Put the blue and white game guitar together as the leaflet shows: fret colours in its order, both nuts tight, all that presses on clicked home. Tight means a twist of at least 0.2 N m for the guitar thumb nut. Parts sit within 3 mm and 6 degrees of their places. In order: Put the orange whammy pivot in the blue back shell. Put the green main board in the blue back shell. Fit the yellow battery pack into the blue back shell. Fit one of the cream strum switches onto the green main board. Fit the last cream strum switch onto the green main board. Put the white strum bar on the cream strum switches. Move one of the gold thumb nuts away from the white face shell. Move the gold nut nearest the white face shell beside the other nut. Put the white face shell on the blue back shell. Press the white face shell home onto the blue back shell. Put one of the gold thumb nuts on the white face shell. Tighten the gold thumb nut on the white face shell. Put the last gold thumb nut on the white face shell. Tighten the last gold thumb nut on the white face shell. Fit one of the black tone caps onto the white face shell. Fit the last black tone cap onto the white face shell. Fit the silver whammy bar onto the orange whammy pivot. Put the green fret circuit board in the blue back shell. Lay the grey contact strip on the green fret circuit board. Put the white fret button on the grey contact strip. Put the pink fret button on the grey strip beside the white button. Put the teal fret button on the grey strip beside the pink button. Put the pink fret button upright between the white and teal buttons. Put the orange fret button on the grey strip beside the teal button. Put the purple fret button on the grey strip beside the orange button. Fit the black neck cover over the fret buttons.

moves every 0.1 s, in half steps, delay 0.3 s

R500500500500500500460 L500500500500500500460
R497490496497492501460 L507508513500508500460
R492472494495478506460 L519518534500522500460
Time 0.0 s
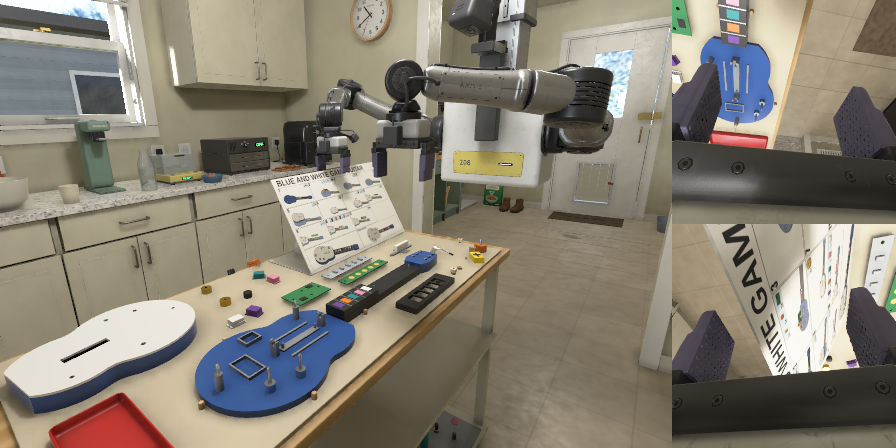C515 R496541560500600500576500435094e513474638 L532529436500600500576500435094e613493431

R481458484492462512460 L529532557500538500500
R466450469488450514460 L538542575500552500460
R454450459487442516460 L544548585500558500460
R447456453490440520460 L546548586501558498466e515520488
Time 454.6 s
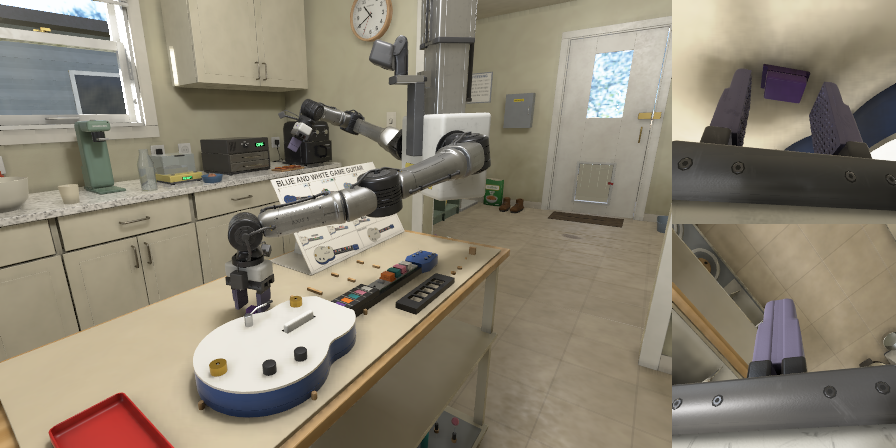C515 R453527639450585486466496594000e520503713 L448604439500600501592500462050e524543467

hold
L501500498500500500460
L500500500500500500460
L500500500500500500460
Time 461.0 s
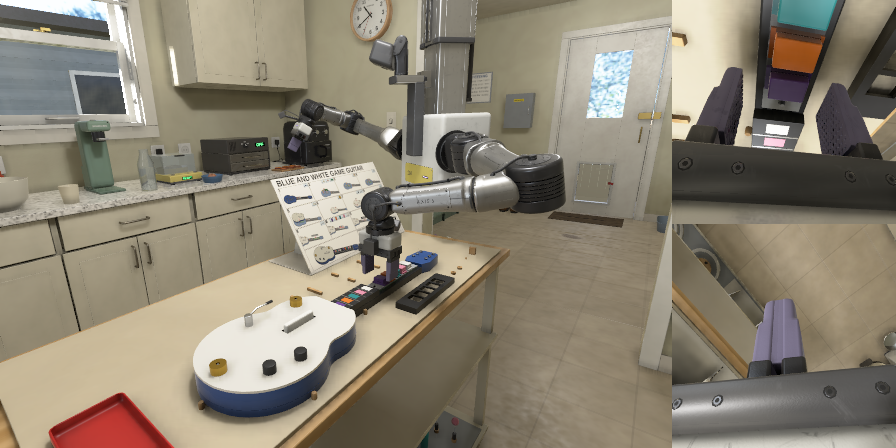C515 R453527639450585486466496594000e520503713 L525591466500600500572500431061e596532429

L505494530500508500500
L503498513
hold
hold
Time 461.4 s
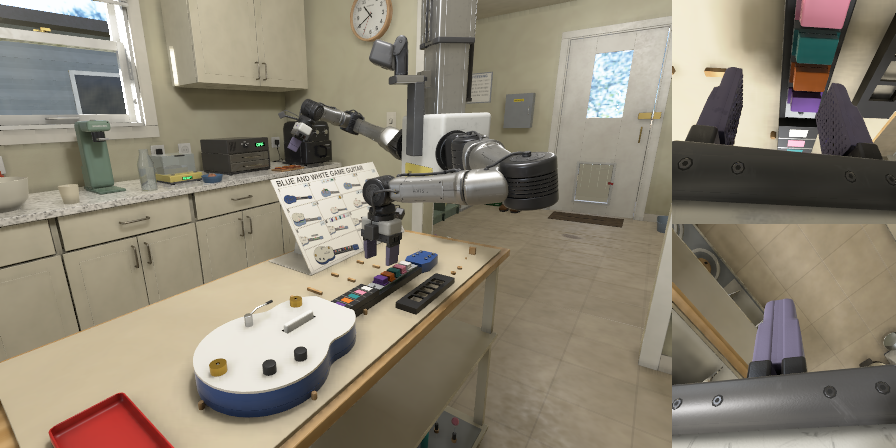C515 R453527639450585486466496594000e520503713 L526588475500600500566500425061e593531429

B499500501
B497504511
L502500501 B492511528
B487518544
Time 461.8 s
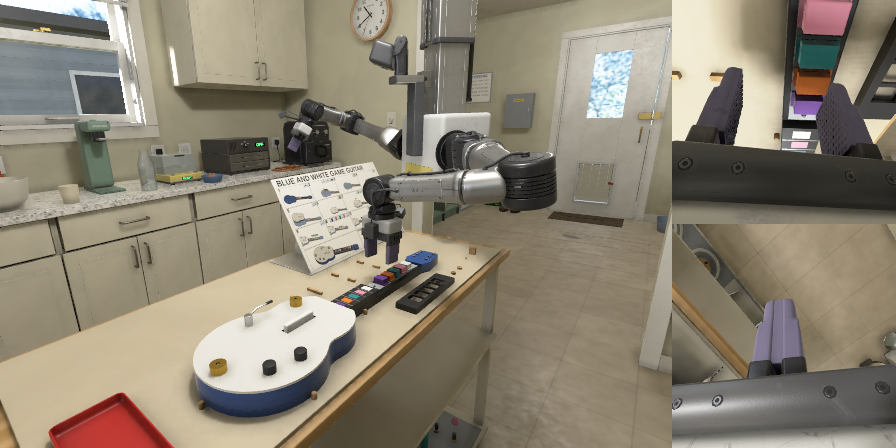C515 R453527638450585485465496594000e520503713 L527588476499600500566501425061e593531429

B487522550
B489520546
B492514532
B497505513
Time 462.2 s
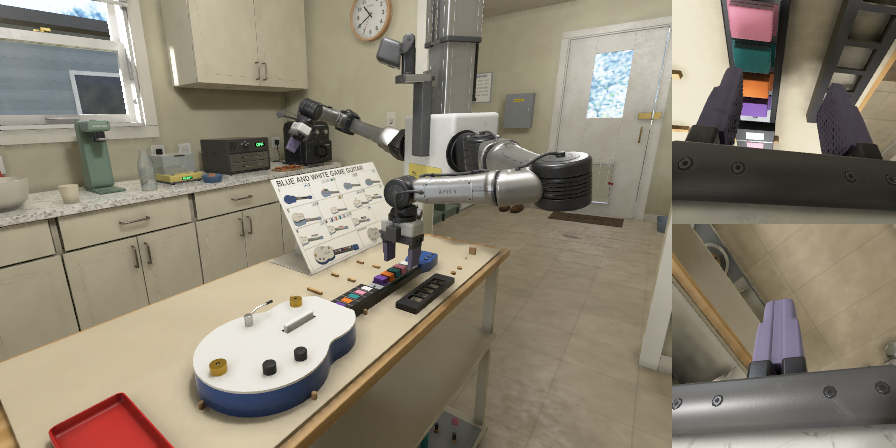C515 R454528613453585479453496588000e512503698 L549588461500600500575500434061e616531424

hold
hold
hold
hold
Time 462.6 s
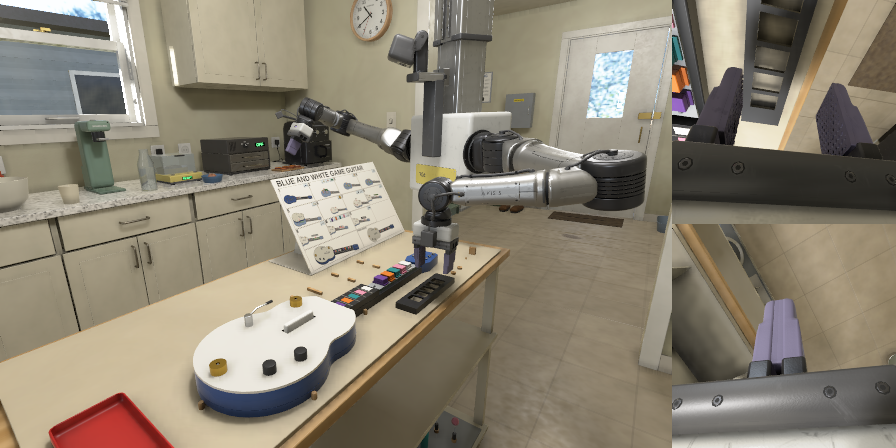C515 R455527606453585477450496587000e508503690 L555588458499600500578501437061e628531423

hold
hold
L497502501500500500509
L498514499
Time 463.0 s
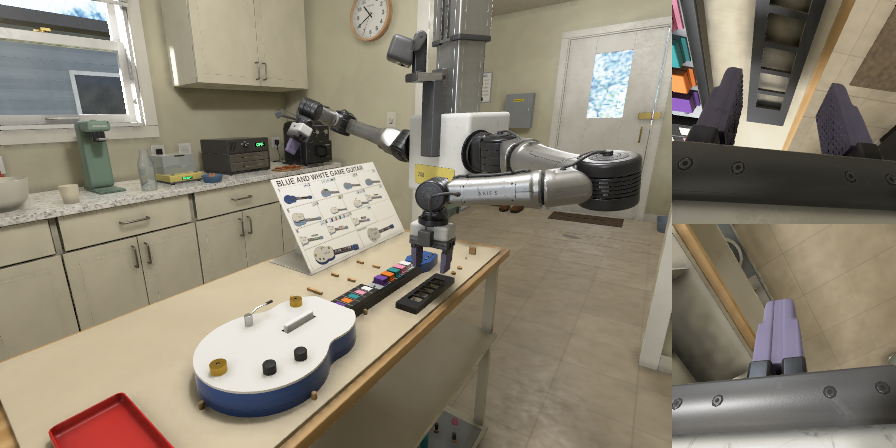C515 R455527606453585477450496587000e508503691 L555588458500600500578500437061e628531423

L496530498500502500500
L494546499500504500500
L491558500
L493556501500502500500
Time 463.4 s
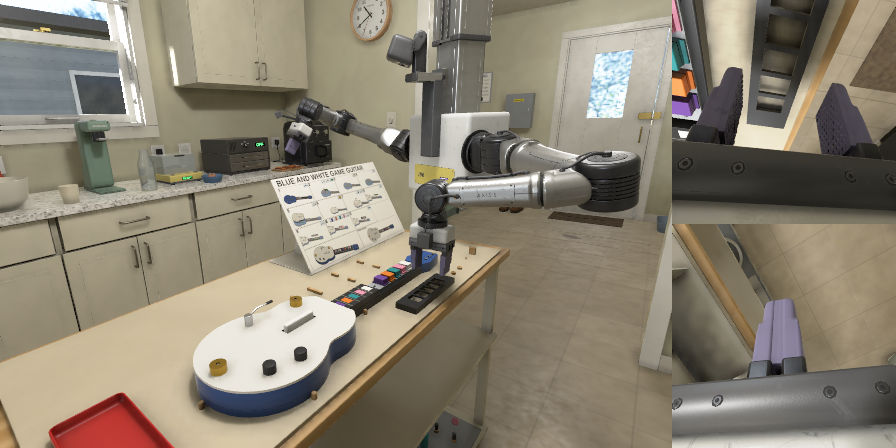C515 R455527606453585477450496587000e508503691 L554591458500600500578500437068e627532423

L496544500500502500500
L500528500
L500516500
L500508500
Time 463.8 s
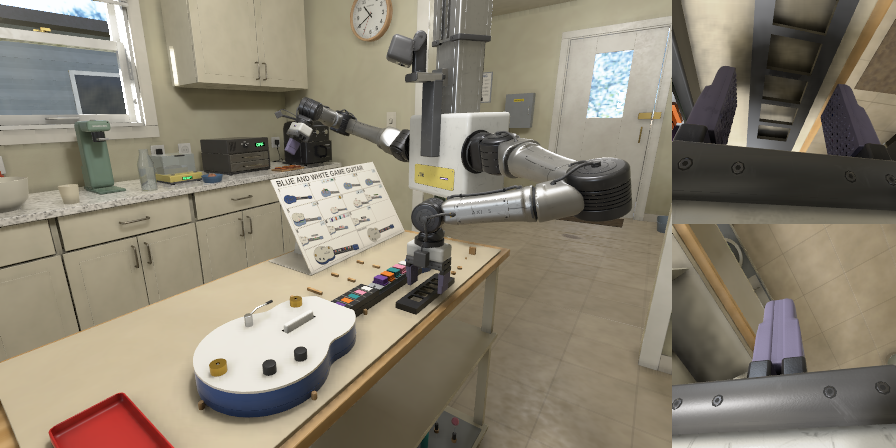C515 R455527606453585477450496587000e508503691 L553603458500600500576500435070e624536423

hold
hold
hold
hold
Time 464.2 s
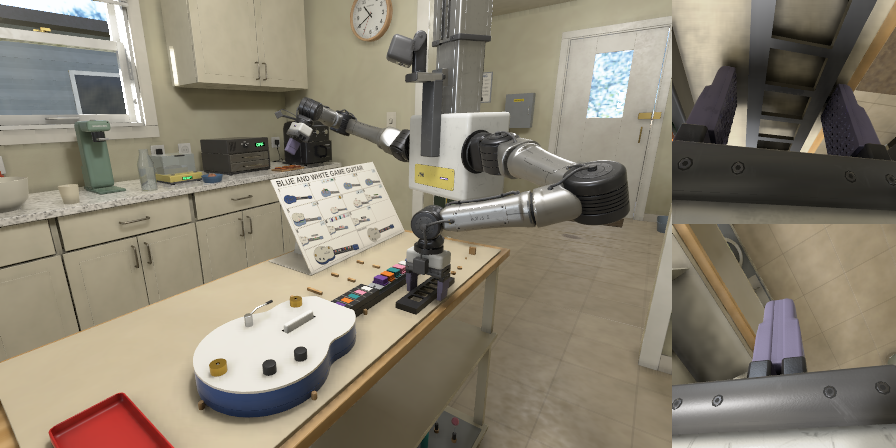C515 R455527606453585477450496587000e508503691 L553605458500600500576500435070e623536423

L500500500500500500460
L500500500500500500460
L500500500500500500460
hold
L500500500500500500460
L500500500500500500460
L500500500500500500490
L500500500500500500490
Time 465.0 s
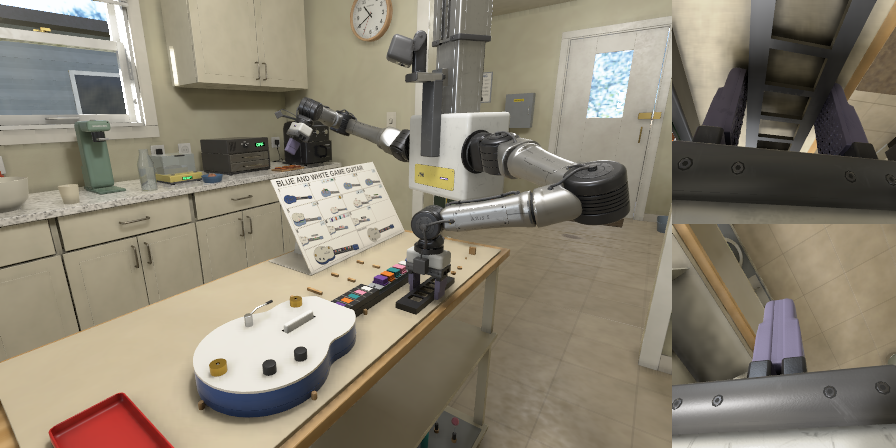C515 R455527606453585477450496587000e508503691 L553605458500600500576500435054e623536423

L500498500500500500490
L500492500
L498480499
L493458505
L484442514
L460444534
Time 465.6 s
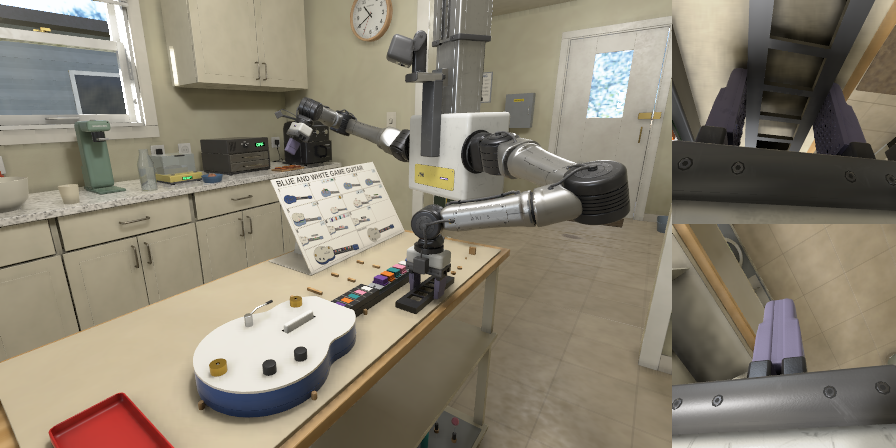C515 R455527606453585477450496587000e508503691 L553604458500600500576500435054e624536423

L441458551e418492499
L433478558e403502505
L436492555e411508509
L454500542
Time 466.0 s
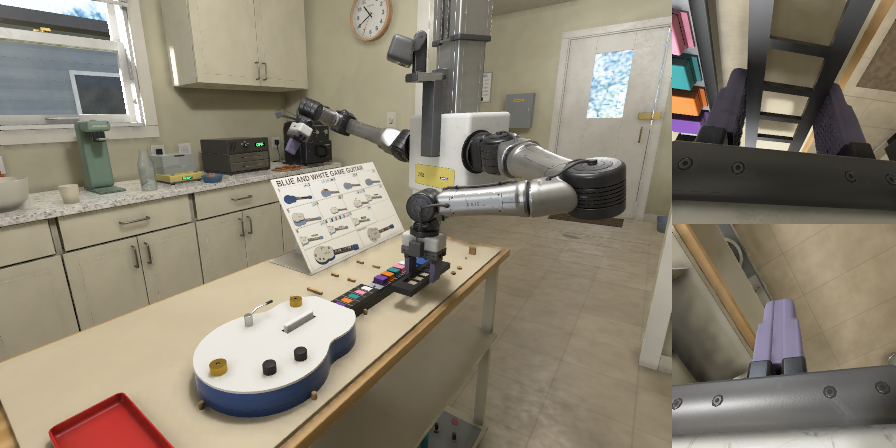C515 R455528606453585477450496587000e508503691 L547593463500600500576500435054e614534423

L474502525
L490500511
hold
hold
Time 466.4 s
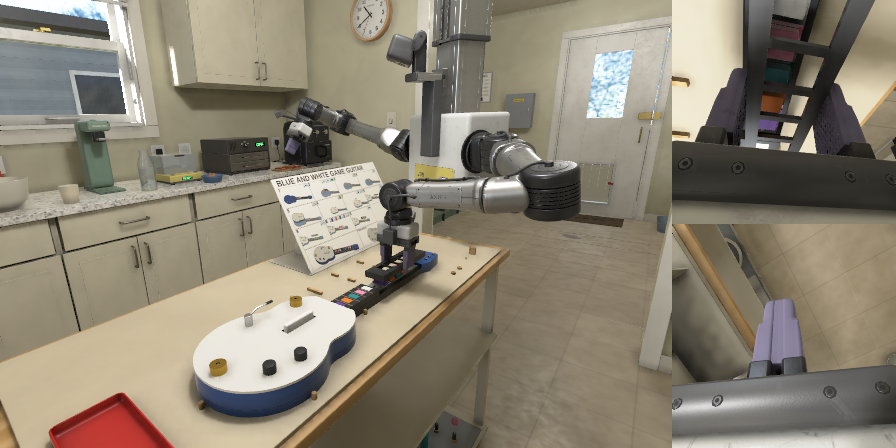C515 R455527606453585477450496587000e508503691 L535591474500600500576500435054e599535425

hold
hold
L501502498
hold
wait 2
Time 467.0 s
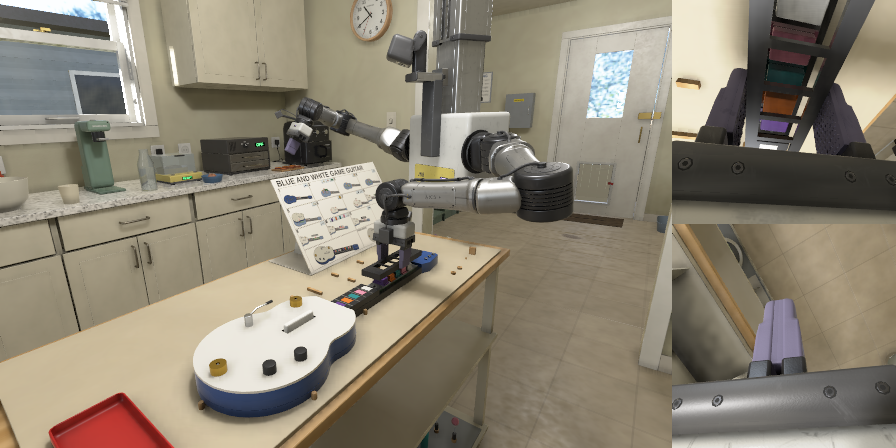C515 R455527606453585477450496587000e508503691 L535591475500600500576500435054e599536425

L500508500
L500516500
L500520500
L500518500
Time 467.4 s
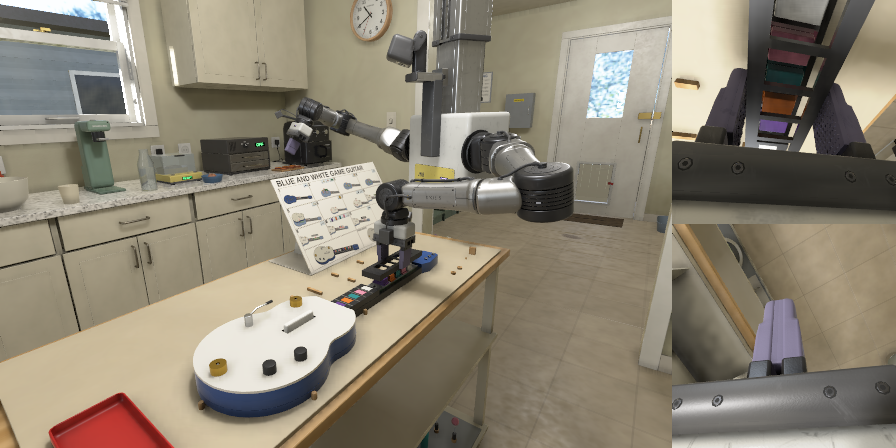C515 R455527606453585477450496587000e508503691 L535592474500600500576500435054e599536425

L500518500
L499518502
L499518502
L500518500
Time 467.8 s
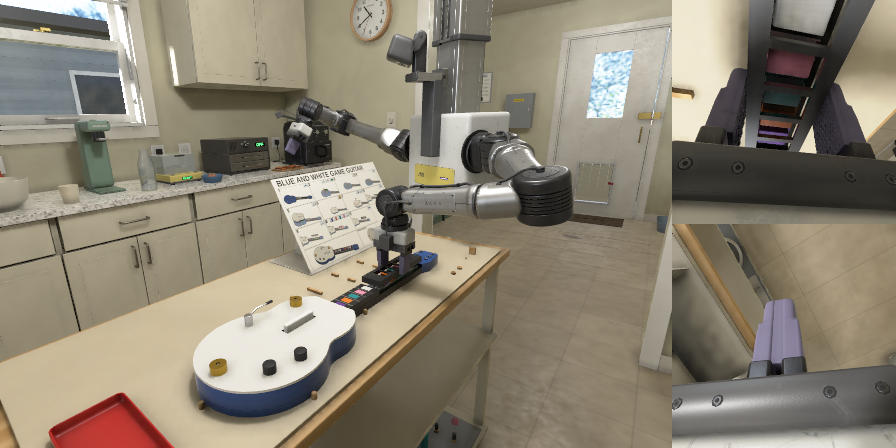C515 R455527606453585477450496587000e508503691 L535597474500600500576500435054e599538425

L500518500
L500518500
L500520500
L500522500
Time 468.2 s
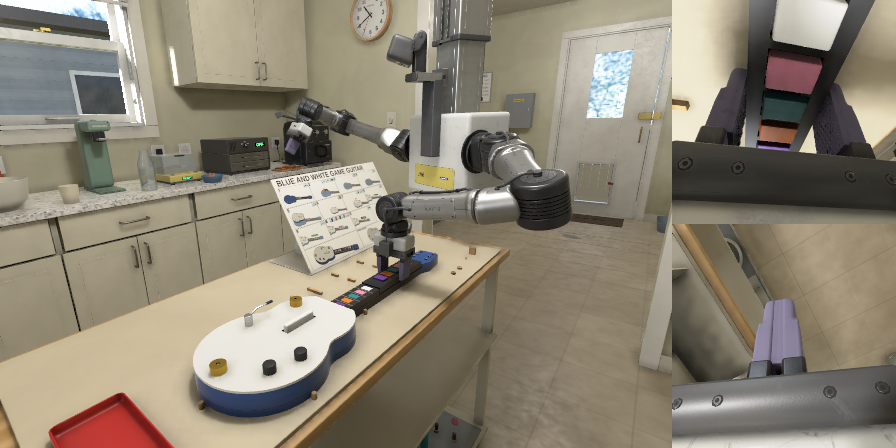C515 R455527606453585477450496587000e508503691 L535600475500600500576500435054e598540425

L500522500
L500520500
L500510500
L500502500
L500500500
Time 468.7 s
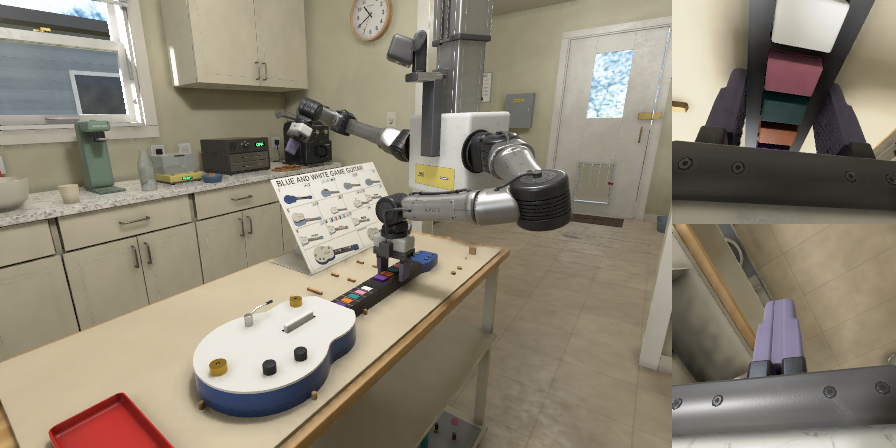C515 R455528606453585477450496587000e508503691 L535600474500600500576500435054e598540425

hold
hold
hold
L500500500500500500511
hold
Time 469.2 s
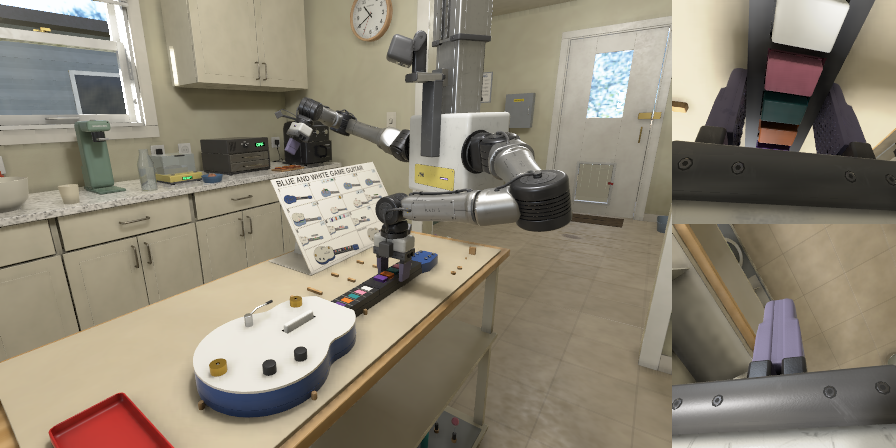C515 R455527606453585477450496587000e508503691 L535600474500600500576500435054e598540425

hold
hold
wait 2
L500494500
L500486500
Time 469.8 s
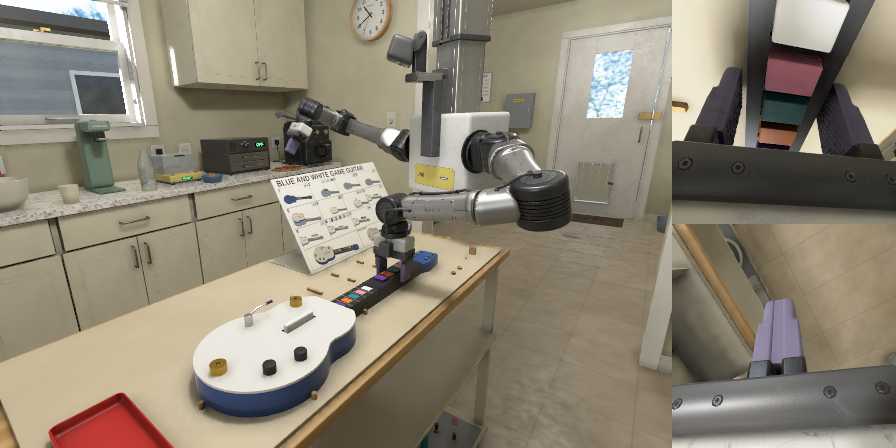C515 R455527606453585477450496587000e508503691 L535600474500600500576500435065e598540425

L503468499
L507446495e513470493
L513428488e520462492
L521414481e531460491
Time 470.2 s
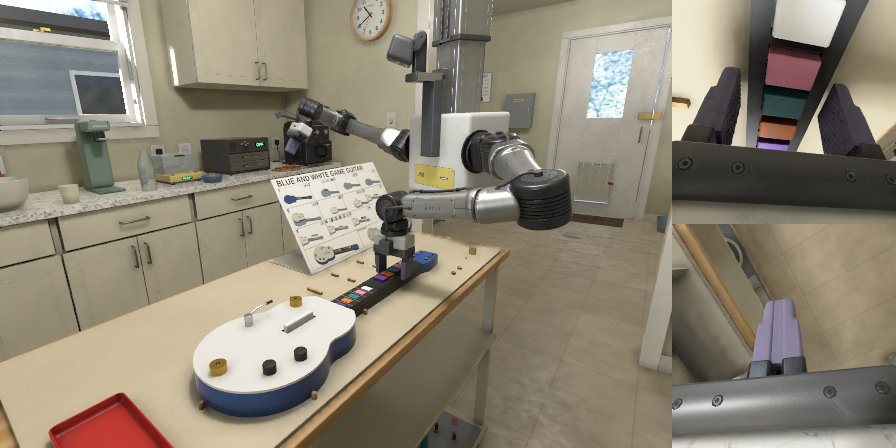C515 R455527606453585477450496587000e508503691 L535596474500600500576500435065e599538425

L524410479e535458493
L524414479
L521432481
L515456488
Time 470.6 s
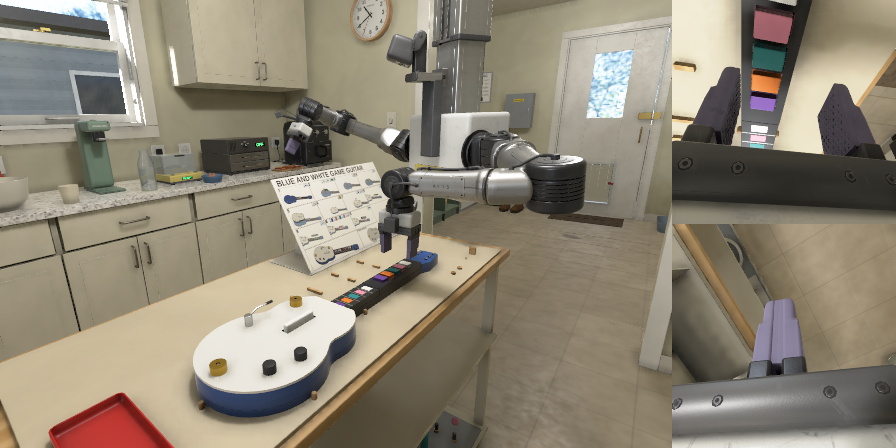C515 R455527606453585477450496587000e508503691 L539576470500600500576500435065e605529423

L507478495
L501492498
L500498500
hold
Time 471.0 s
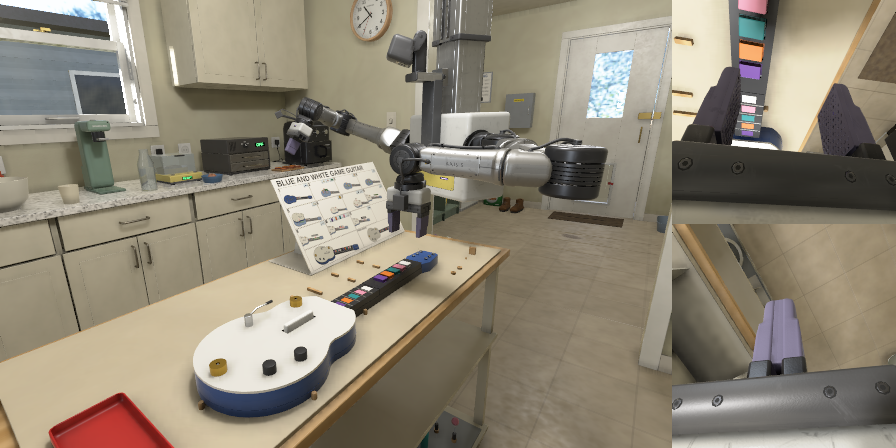C515 R455527606453585477450496587000e508503691 L542568468500600500576500435065e610525423

hold
hold
hold
hold
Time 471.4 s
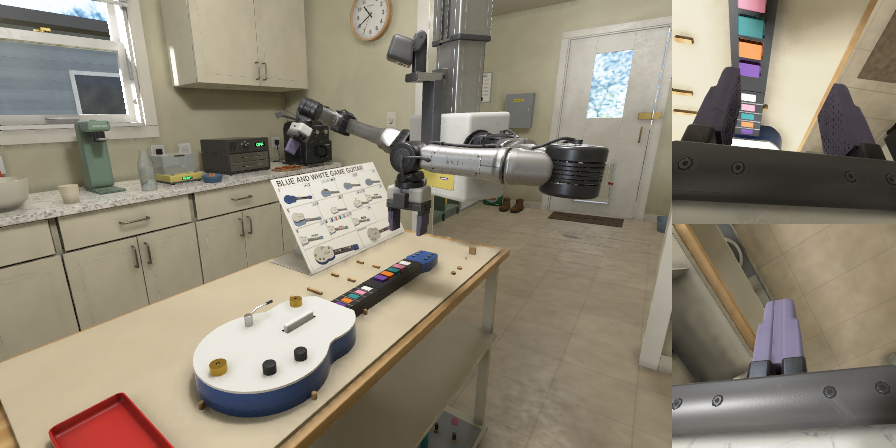C515 R455527606453585477450496587000e508503691 L542567468500600500576500435065e610525423

hold
hold
hold
hold
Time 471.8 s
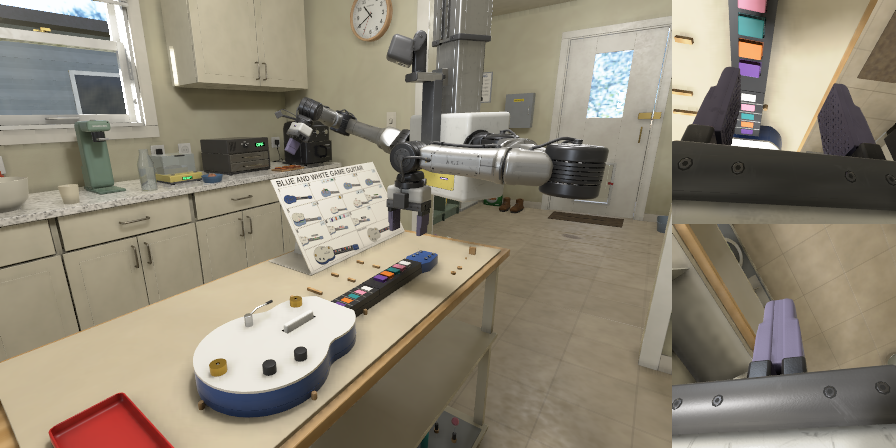C515 R455527606453585477450496587000e508503691 L542567468500600500576500435065e610525423

done
